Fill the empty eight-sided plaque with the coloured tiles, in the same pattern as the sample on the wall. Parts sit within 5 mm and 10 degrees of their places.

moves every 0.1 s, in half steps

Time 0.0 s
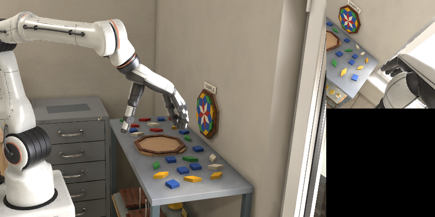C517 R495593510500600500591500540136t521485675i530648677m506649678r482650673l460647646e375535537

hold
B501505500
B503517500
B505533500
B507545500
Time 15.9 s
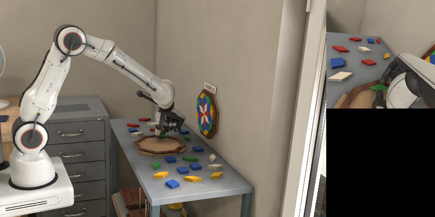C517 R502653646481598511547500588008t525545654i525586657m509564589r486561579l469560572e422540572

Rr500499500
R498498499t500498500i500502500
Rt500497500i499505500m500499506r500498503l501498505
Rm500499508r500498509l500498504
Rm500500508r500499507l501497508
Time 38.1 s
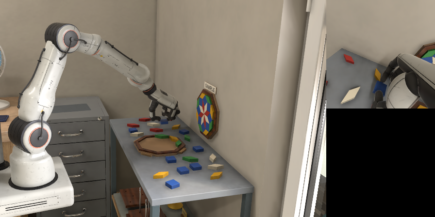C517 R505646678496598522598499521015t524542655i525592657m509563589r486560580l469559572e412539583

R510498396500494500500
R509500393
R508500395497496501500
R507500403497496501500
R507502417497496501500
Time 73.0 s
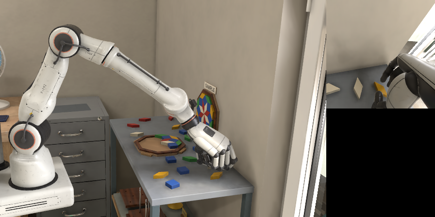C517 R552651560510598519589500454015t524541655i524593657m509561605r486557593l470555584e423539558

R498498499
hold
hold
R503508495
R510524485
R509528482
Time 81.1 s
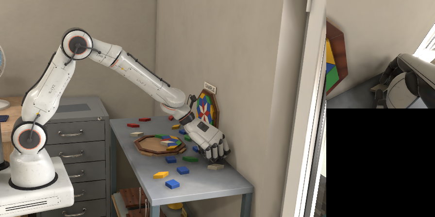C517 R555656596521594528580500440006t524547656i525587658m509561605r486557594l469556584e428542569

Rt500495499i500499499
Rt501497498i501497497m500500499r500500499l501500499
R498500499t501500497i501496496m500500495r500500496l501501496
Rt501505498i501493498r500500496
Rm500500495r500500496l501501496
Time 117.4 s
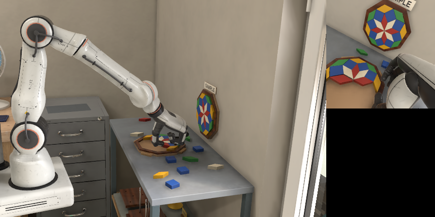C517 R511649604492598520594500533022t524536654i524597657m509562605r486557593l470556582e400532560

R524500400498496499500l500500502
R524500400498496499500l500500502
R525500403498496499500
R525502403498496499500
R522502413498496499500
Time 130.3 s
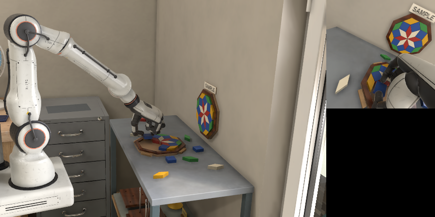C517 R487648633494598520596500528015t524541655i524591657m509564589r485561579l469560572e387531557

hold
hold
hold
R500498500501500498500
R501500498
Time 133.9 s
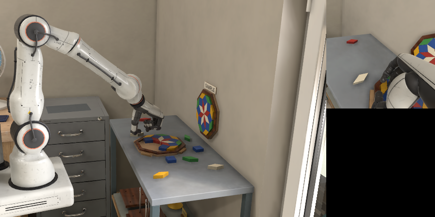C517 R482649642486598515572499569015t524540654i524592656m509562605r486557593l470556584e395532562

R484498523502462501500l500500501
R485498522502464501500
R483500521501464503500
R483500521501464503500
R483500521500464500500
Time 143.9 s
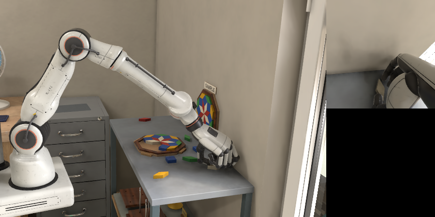C517 R555656575507598520594500465025t523534655i524599656m509562605r486557594l470556584e429542561

hold
Rt501507500i500496500
Rt501513500i501491500
Rt501513500i502488500
Ri501488500
Ri501490500
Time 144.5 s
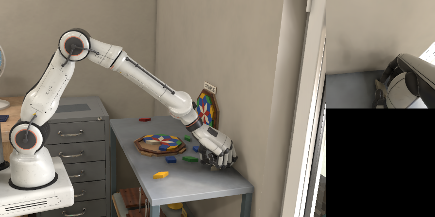C517 R556656575507598520594500465007t524547655i525587657m509562605r486557594l470556584e429542561

Rt500493499i500500499
Rt500497497i500499497m500500497r500501497l500500498
Ri500499497m500499495r500500496l501500496
Rt501506499i501493499m500500495r500500496l501501496
Rt500502502i499502502m500500499r500500499l501500500
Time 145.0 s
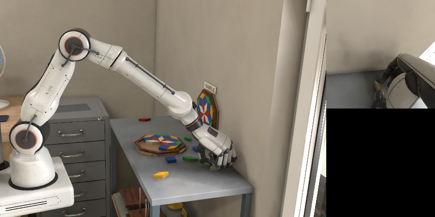C517 R556656575507598520594500465008t524543653i526584655m509562601r486557590l470556581e429542561

Rt500502501i500502501m500500505r500500504l500499504
Rt500504499i500499499m500500503r500500502l500500503
Rt501506498i501495498m500501496r500501497l500501497
Rm500500495r500500496l501501496
Rm500500495r500500496l501501496
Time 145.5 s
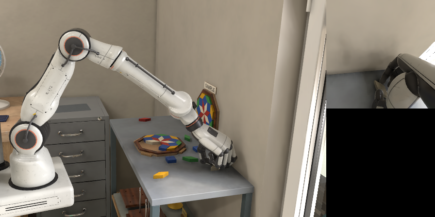C517 R556656575507598520594500465007t525545655i525586656m509562600r486558590l470556581e429542561

Rt500506498m500500496r499500496l501501497
R496498498498500499500m500500496r499501496l500501497
Rm500500496r500501496l500501497
R497498501m500500496r500501496l500501497
Rm500501496r500501496l500501497
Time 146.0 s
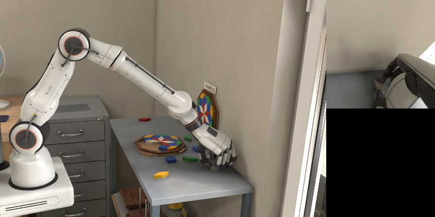C517 R555656575507598519594500465007t524546655i525586657m509562593r486558583l469558575e429542561

R498496499
R497484501m500502498r499502498l500501498
R494468504
R477456516501492498500
R457456528500484500500
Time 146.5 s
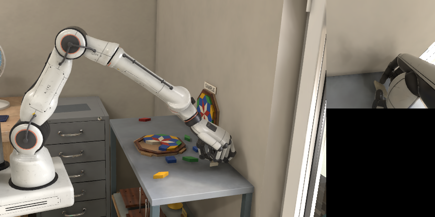C517 R553651577507598520594499467008t524546655i525586657m509564589r485560580l469560572e425540561

R440470542500478500500
R427488554500474500500
R421500557501472503500
R419500558501472503500
R419500557502472501500
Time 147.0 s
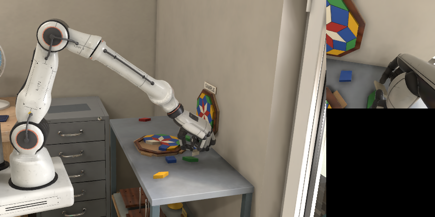C517 R537647589504598520599499487008t524546655i525586657m509564589r485560580l469560572e410535561

R419500558502470501500
R421500557501470503500
R423498558501472503500
R418500560501470503500
R419500557503470504500
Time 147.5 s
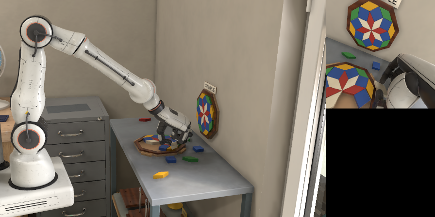C517 R513647606498598519599498516008t524546655i525586657m509564589r485560580l469560572e397532560

R428502552503474504500
R441502545501478503500
R456506532501484503500
R471510519503490504500
R487508509
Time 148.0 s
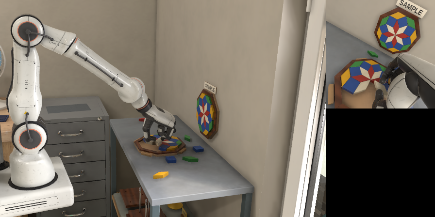C517 R499648617494598518594499533008t524546655i525586657m509564589r485560580l469560572e391532559

R494502504502498501500
R498500499
hold
hold
hold
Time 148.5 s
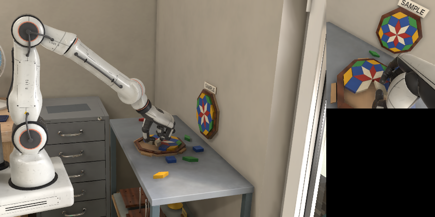C517 R498649617494598519594499534008t524546655i525586657m509564589r485560580l469560572e391532559

hold
R499500502502500501500
R498502504504498502500
R500506504504498502500
R500510500
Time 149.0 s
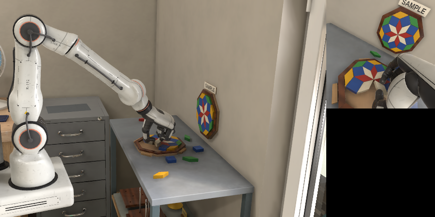C517 R498650618492598521594500535008t524546655i525586657m509564589r485560580l469560572e393532559

R499510497
R498510499
R502508501
R505504503
R508500506
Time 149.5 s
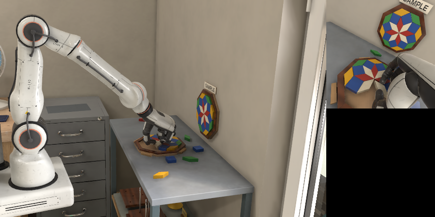C517 R499652619492597521594500535008t524546655i525586657m509564589r485560580l469560572e395532560

R508500506t501505498r500501499
R507498503t500502499i500498499
Rt500499500i500501500r500499500
R500496500r500499500
Rt500498500i500502500
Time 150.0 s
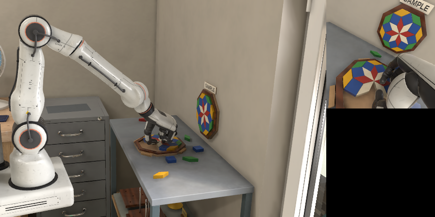C517 R500652619492597521594500535009t524545655i525586656m509564589r486560580l469560572e396532561

Rt500496500i499505500m500499504r500499502l500499502
Rt500498500m500498509r500499505l501496504
Rt500499500m500497511r500499505l500498506
R497490507500504500500m499500508r500499509l502497506
R494480517500508500500t500499500m499500506r500499507l501499507
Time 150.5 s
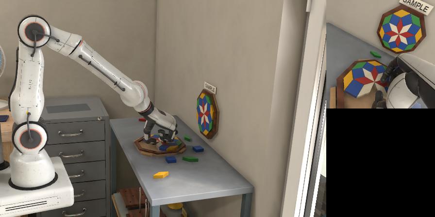C517 R500651621493597521594500533013t524542655i524591657m509562602r486558589l470555580e396532561

R492482525500510500500t500498500i500502500r500499506l501499505
R492492530499512502500m500500503r500500503
R492496534500512500500r500500502l500500502
R492496536500512500500
R490496535500514500500
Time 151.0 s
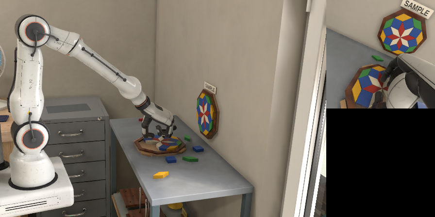C517 R498649629495598521597500522016t524540655i524593657m509562605r486557594l469555585e394532561

R490498535500514500500
R490498535500514500500
R491498538500514500500
R491498538500514500500
R491500538502516501500
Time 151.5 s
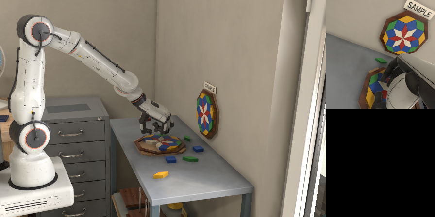C517 R496649639497598521599501510016t524540655i524593657m509562605r486557594l469555585e396532564

R487500554502522501500
R480500573500528500500
R479498585498532499500
R477498593500536500500
R477500598500536500500
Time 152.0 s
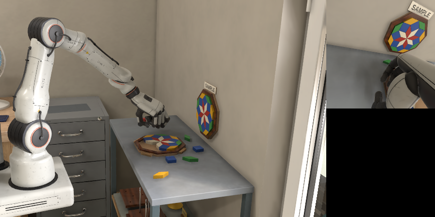C517 R492649661504598521598500479016t524540655i524594657m509562605r486557594l469555585e401534576

R477502593500536500500
R477500593500536500500
R477500593500534500500
R478500596499536502500
R477500593499536502500
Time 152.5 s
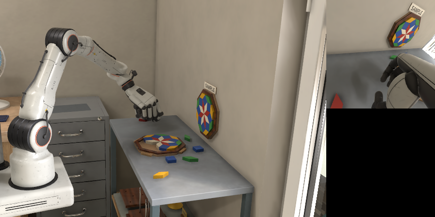C517 R486649687512598517584499446016t524540655i524594657m509562605r486557594l469555585e407545600

R478500592502534501500
R481500582502530501500
R483500576502528501500
R485502568501524503500
R487502560502522501500
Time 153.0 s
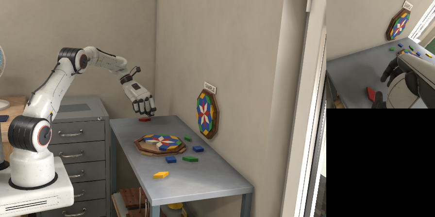C517 R481649709516598513566499425016t524540655i524594657m509562605r486557594l469555585e411566624

R490504548502518501500
R493508537500512500500
R499506520500506500500
R502502505502502501500
hold
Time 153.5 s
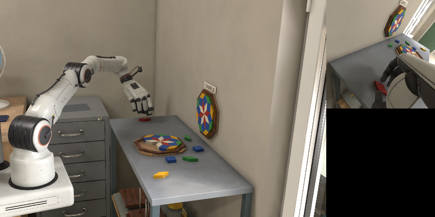C517 R480650716517598512559499419016t524540655i524594657m509562605r486557594l469555585e412583634

R502498496
hold
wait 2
R502496496
hold
hold
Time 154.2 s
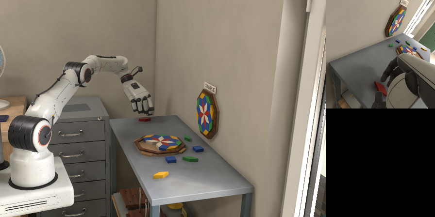C517 R480650716517598512559500419016t524540655i524594657m509562605r486557594l469555585e412582634

hold
R502514483
R503528470500502500500
R503522475
R500510491t500504500i500497500
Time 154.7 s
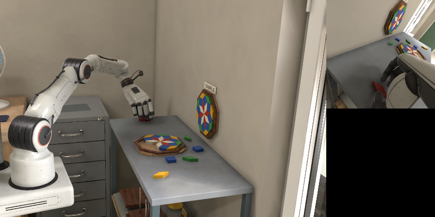C517 R481655712517598512558500419016t524540655i524593657m509562605r486557594l469555585e413578631

R499504497t501509500i501491500
Rt500512500i501488500
R499498497i501494500
Rt500496499i500498499
Rt501498497i501496497m500500498r500500498l501501498
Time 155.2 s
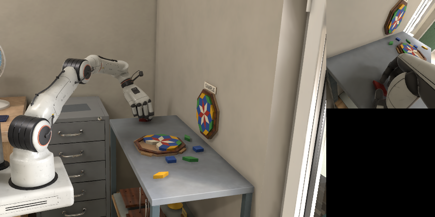C517 R481656712517598512558500419007t524546655i525586657m509562605r486557594l469555585e413578631

Rt501501497i501494496m500500495r500500496l501501496
R499494497t500505498i501493498r500500496
R500482496m500500495r500500496l501501496
R500466491m500500496r500500496l501501496
R502456468500496500500i501495497m500500496r500501496
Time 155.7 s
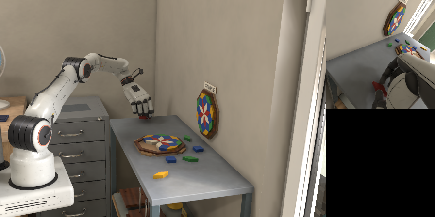C517 R481651711517598512559500419007t524544655i526584657m509562597r486557587l470557578e412577631

R506456441500492500500t501506498m500500496r500501496l500501497
R511470421500490500500m500500496r500501496l500501497
R512486410500490500500m500500496r500501496l500501497
R512496401500488500500m500501496r499501497l500501497
R511496399500488500500
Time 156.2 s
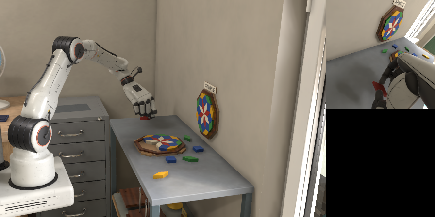C517 R484647691516598515567500425008t524544655i526584657m509562591r486559581l469559574e410554612

R513496400498488499500m500502498r499502498
R513498400497488501500
R513498400497488501500
R514496398498488499500
R513496400498488499500
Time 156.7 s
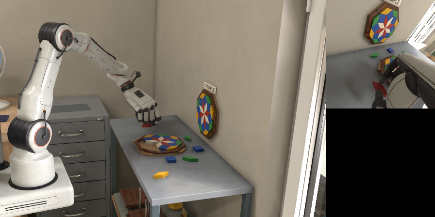C517 R488647662514598517576500436009t525544655i526584657m509564589r485560580l469559573e405540590

R514496402498488499500
R513498404498488499500
R514498402498488499500
R513498400498488499500
R512496401498488499500
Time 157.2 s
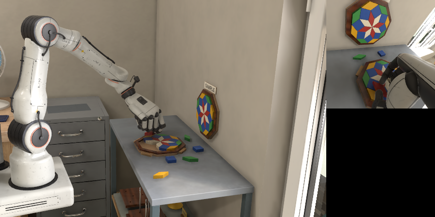C517 R491647635511598518584500446009t525544655i526584657m509564589r485560580l469559573e398533570

R512498410498490499500
R511502421498492499500
R508506446498494499500
R505510467
R502506483
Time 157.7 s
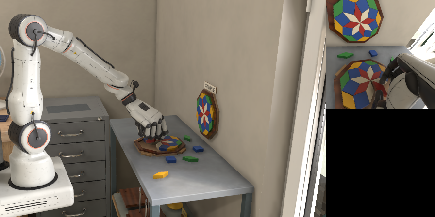C517 R493648620510598519587500452009t525544655i526584657m509564589r485560580l469559573e391532561

R501502494498500499500
hold
hold
hold
hold
R500500500
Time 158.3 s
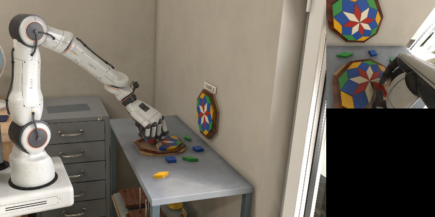C517 R494648620510598518588500452009t525544655i526584657m509564589r485560580l469559573e391532561

hold
hold
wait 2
R501504498500502500500
R504508497500504500500
R501510498
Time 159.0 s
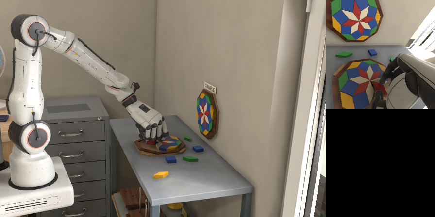C517 R494650620510598518587500450009t525544655i526584657m509564589r485560580l469559573e392532562

R499510497
R498510499
R502508501
R505504504
R508502506
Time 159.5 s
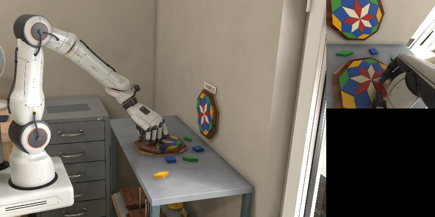C517 R495652620510598518587500450009t525544655i526584657m509564589r485560580l469559573e394532563

R508500506i500496498r500501499
R507500503t500503499i500498499
R504498502t500499500i501500500r500499500
Ri500501500r500499500
Rt500498500i500502500
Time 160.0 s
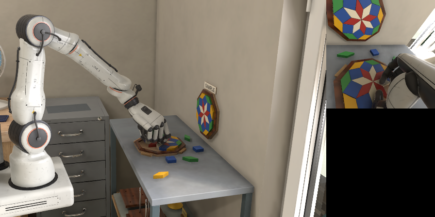C517 R496652621510598518587500450009t524544655i526585657m509564589r486560580l469559573e395532565

R499498497t500496500i499506500m500499504r500499502l500499502
Rt500498500m500499508l501496504
Rm500499508r500498508l501498507
Rt500501500m500500508r500499506l501499505
R503492495500496500500m500499507
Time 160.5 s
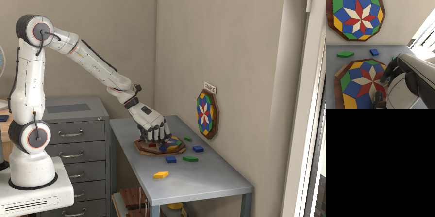C517 R496652621510598518587500450014t524542655i525591657m509563600r486558587l469556579e395532565

R505482485500490500500m500499506r500500503l500500502
R512480470500480500500t500495500i499506500m500500503l500500502
R518486458500470500500t499493500i499507500m500500502r500500503l501500502
R520492450502466501500r500500503l501500502
R520496450503466499500r500500503l501500503
